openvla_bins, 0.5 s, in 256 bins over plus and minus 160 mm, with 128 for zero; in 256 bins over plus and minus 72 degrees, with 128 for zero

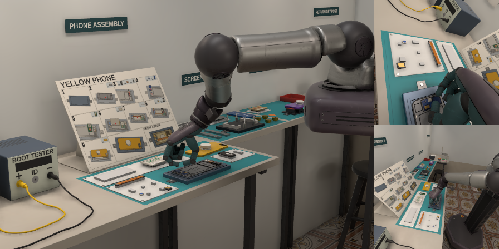R -18 125 1571, 3 98 20, -100 4 -4, 3, tips 18 34 106, 18 59 108, 7 43 74, -10 40 64, -22 39 59. Camera 525, 0 -97 -24

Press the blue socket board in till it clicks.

130 125 131 132 186 143 7 128 128 128 128 128 128 128 128 128 128 128 129 128 128 128
